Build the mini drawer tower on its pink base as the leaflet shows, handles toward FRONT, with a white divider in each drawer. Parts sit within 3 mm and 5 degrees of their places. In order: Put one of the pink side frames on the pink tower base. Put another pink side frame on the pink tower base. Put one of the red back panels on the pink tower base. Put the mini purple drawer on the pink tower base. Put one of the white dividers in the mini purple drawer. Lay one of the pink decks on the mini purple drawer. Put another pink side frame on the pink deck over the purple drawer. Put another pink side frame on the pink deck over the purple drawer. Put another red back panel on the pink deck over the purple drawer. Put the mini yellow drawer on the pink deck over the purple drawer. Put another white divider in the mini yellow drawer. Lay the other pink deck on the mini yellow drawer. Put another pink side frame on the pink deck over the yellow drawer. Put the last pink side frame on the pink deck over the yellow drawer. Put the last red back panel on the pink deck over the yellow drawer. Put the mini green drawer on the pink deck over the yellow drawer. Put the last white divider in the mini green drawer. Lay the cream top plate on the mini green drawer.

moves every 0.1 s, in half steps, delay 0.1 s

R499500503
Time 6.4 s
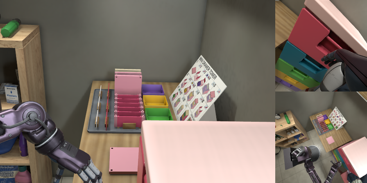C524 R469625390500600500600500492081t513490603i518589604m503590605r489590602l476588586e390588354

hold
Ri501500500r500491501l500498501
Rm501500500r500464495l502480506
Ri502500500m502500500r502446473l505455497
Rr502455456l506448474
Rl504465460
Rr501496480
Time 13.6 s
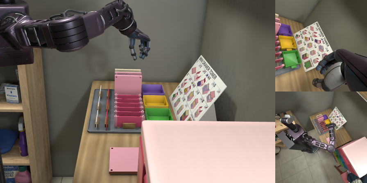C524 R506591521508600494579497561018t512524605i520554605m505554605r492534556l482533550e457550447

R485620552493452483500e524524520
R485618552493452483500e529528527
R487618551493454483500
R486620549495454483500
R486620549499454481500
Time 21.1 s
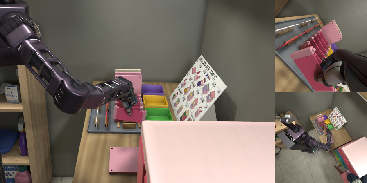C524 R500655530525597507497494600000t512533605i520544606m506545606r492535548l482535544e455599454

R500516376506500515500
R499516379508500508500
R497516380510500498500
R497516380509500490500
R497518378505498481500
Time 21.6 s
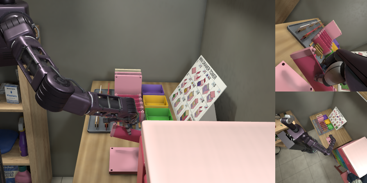C524 R500660499518598513497487599000t512533605i520544606m506545606r492535548l482535544e446591441

R494520383502498473500
R495526394498498468500
R495530411496500469500e463514485
R498532444496500480500e468532496
R497528477e483536505
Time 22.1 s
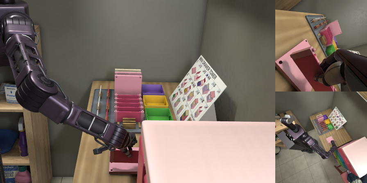C524 R500666472539591514494488599000t512533605i520544606m506545606r492535548l482535544e436587434

R499516498
hold
hold
hold
hold
R498504505
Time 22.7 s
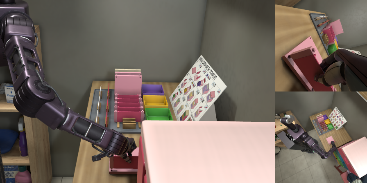C524 R500669470541590513493488599000t512533605i520544606m506545606r492535548l482535544e434592434

R498510505500498500500
R500512504
R499510503
R499508503
R499508503
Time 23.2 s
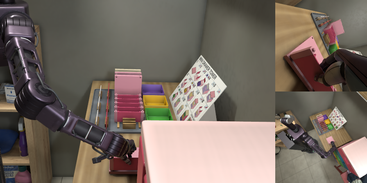C524 R500671471540590514492488599000t512533605i520544606m506545606r492535548l482535544e434594435

R499506503
hold
hold
Rt501505499i500498499m500498499
R500498500t501500500i500500501m500500501
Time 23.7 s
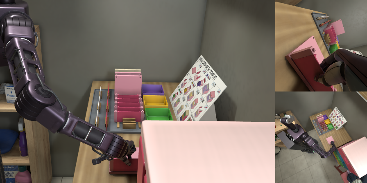C524 R500672471540590514492488599000t512533605i520544606m506545606r492535548l482535544e434595436

Rt500498500i500502500m500502500
R499494503t500496500i500504500m500504500
R499482503t500490499i500513500m500510499r500500501l500500501
R499466503t500492499i500510499l500499503
R499444503t500495499i499506499r500499505e492462482
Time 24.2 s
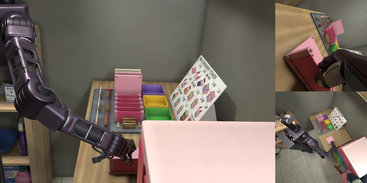C524 R500670471540590514492488599013t513527605i520552606m506551606r492535548l481535544e434594435

R500430511501500502500t500499500m500502500l501498504e494454481
R500444552500498511500
R502470597498498520500r500500502l501499502
R505486626498498527500r500500502l500500501
R504494635499498529500l500500501
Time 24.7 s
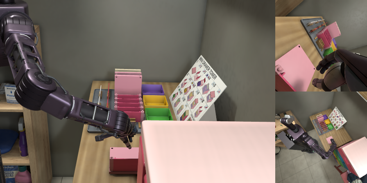C524 R500658484532594513493489599019t513524604i519555605m506555605r492534553l482533549e436586433

R504498635499498529500l500500501
R504498633497500529500r500499501
R503496636497500529500
R503496636497498529500
R504498635499498529500
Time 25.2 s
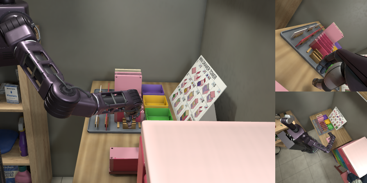C524 R500658518506599511494489599019t513524604i519555605m506555605r492533555l482533550e449600449

R504500635499498529500
R502498634498498527500
R500500630498498527500e552508615
R500512615497500525500
R501524595498500520500
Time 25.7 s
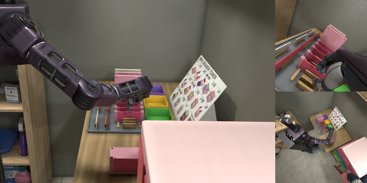C524 R500658551480598509495490599019t513524604i519555605m506555605r492533555l482533550e463608477

R498528557
R497524523501500502500
R497516503
R497506499
hold
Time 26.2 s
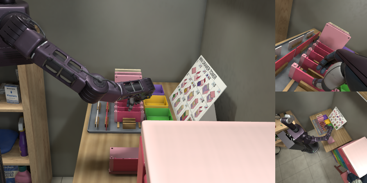C524 R500664561473596509495490599019t513524604i519555605m506555605r492533555l482533550e466610493

hold
R498516501
R497532499
R497542499
R498538501
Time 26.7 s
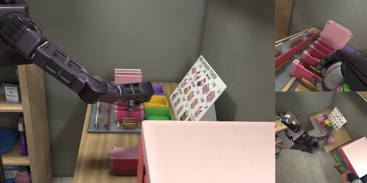C524 R500669561474596509495490599019t513524604i519555605m506555605r492533555l482533550e465611494

R498524501
hold
R498500501
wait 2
Rt500505500i501496500m500494500
hold
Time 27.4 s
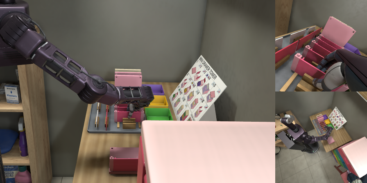C524 R500673561474596509495490599019t513524604i519555605m506555605r492533555l482533550e464613497

Rt500505500i500496500m500494500
Rt500505500i500496500m500494500
Rt500504500i500496500m500494500
Rt500504500i500496500m500494500
Rt500505500i500495500m500495499
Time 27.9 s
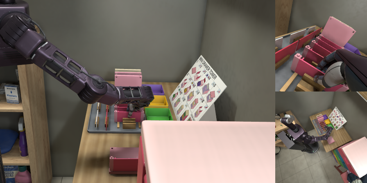C524 R500673561474596509495490599003t513531605i520549605m506545606r492533555l482533550e464613497

Rt500500499i500495500m500499499
Rt500500499i500495500
Rt500505498i499499499m499496498
Rt501511497i499499499m499494498r500501498l500500499
Rr500500497l501500498
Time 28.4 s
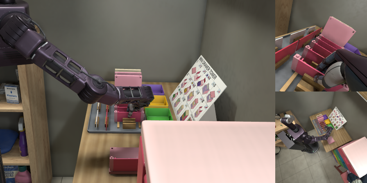C524 R500673561474596509495490599000t513531604i520544605m506544605r492533555l482533550e465613497

R498492501i499498499
R498478501r500500498l501500498
R498454501t500508498m499494497r500500498l500500498
R498422501r500500498
R500410480
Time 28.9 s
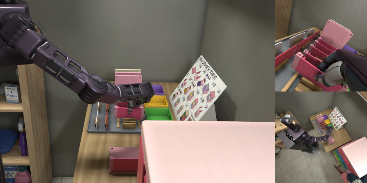C524 R500667561474596509495490599000t513533605i519546605m505544606r492534552l483533547e465612495

R501416445r500500498l500501498e508464425
R502440406
R504466379
R503484368e479470409
R504490364r499501499l500501499e479462413
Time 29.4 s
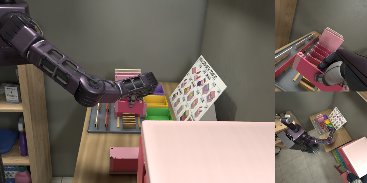C524 R501651541474596509495490599000t513533605i519546605m505544606r492533549l482534545e465605476

R504492366e480456422
R506492365e480458432
R504490381e484458446
R503492410t500508497r500501499e487470464
R501496445e492484482
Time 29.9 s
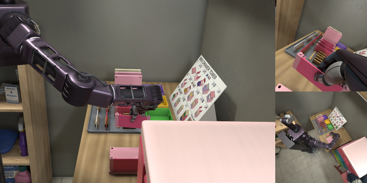C524 R503649508474596509496489599000t513533605i519546605m505544606r491534549l482535544e460594456

R500498478
R498498496
hold
hold
B498501504
B493504514
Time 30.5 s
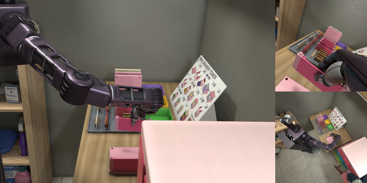C524 R503649503474596509495490599000t513533605i519546605m505544606r491535548l482535544e459592454

B486509528
B478513543
B471516556
B467518563
B465519569
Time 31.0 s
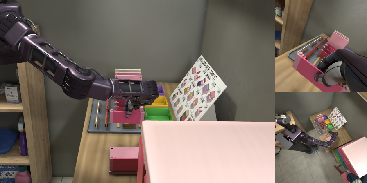C524 R495649521473596505483490598000t513533605i519546605m505544606r491535548l482535544e458592466

Rt499508498i500496499 B463520572
B464519570
B466518565
B470516558
B477513545
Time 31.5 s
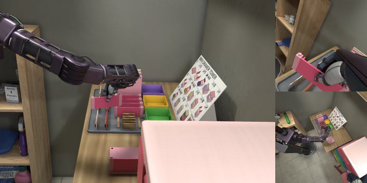C524 R471649554472596498458490590000t512533605i520545605m505544606r491535548l482535544e449592491

B484509532
B491505518
hold
hold
hold
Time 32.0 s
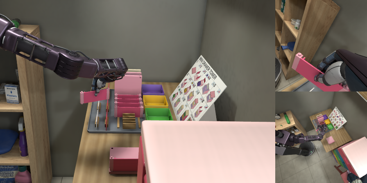C524 R460649564473596495449490585000t512533605i520545605m505544606r491535548l482535544e444592500

hold
hold
hold
hold
hold
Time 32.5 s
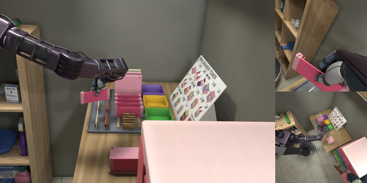C524 R460649564473596495449490585000t512533605i520545605m505544606r491535548l482535544e444592500

R504500494496512500500
R507500486489528500500
R513500475483542501500
R518500471479552502500t499508497i499496498m500496498
R521500467477558501500
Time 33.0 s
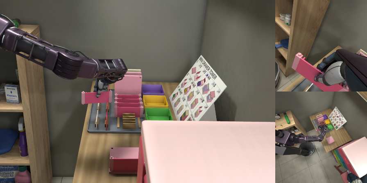C524 R463649561471595493469498595000t512533605i520545605m505544606r491535548l482535544e444590496

R521500467477560501500
R521500467478558499500
R520502465479560496500
R522500465479560496500
R522500465480560493500
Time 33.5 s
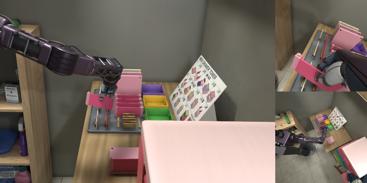C524 R469650552467594490521517596000t512533605i520545605m505544606r491535548l482535544e442582485

R521500467481560491500
R520500465481560491500
R520500465483562490500
R520500465484560487500
R522502465484562487500
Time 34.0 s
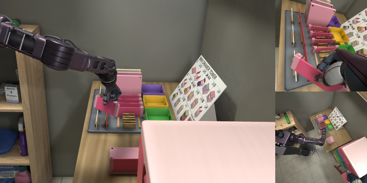C524 R475650543470595492568528568000t512533605i520545605m505544606r491535548l482535544e441576478

R522502465486562486500t501508497i499497499m500495498
R522500465487560484500
R522500465486560482500
R520500465488562481500
R520500465490562482500
